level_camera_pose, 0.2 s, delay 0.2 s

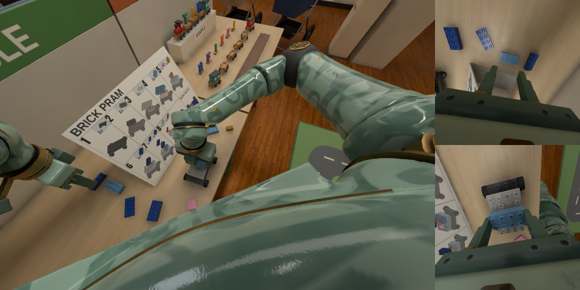R -64 473 192, -1 100 0, 94 1 -33, 63. L -374 404 105, 0 100 -1, -94 0 33, 41. Base. Camera 555, 0 88 48, 100 0 0
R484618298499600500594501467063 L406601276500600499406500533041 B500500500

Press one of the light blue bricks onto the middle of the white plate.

R484617298499600500594501467053
